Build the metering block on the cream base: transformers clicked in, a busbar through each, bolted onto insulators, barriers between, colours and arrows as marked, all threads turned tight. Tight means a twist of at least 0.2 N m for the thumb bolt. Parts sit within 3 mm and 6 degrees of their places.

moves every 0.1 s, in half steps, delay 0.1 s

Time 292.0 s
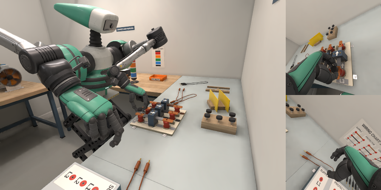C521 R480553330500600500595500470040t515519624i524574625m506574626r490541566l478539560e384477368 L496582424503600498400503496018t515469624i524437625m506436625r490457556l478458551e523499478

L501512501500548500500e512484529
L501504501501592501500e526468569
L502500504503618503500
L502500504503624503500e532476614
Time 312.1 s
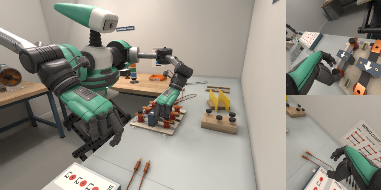C521 R480552330500600500595500470040t515519624i524574625m506574626r490541566l478539560e384477368 L526584407503600502584497554036t520480625i524429625m506429625r490459566l479461559e536528498

Lt497497500
Lt499495500
hold
L500500500500490500500e502492510
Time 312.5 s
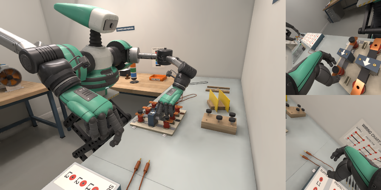C521 R480552330500600500595500470040t515519624i524574625m506574626r490541566l478539560e384477368 L528584407500600500584500554036t515480625i524429625m506429625r490459566l479461559e536529498

L500500500500452500500e508482542
L500498500500414500500
L499496501497404500500e509456567
L499496501497410500500e504434547
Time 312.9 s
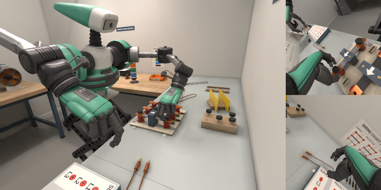C521 R480553330500600500595500470040t515519624i524574625m506574626r490541566l478539560e384477368 L528584407500600501564499577034t515478625i524429625m506429625r490459566l479461559e537525505

L499498501497418500500
L497500500499424501500
L497498500499428501500
L497500500501426501500e497482495
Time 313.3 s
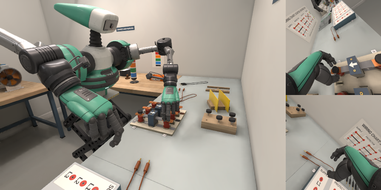C521 R480553330500600500595500470040t515519624i524574625m506574626r490541566l478539560e384477368 L528584407500600500510500599034t515478625i524428625m506429625r490459566l479461559e537512512

L499498499500416500500e504528490
L501498499500406500500
L503498497499396499500
L501498496499390499500
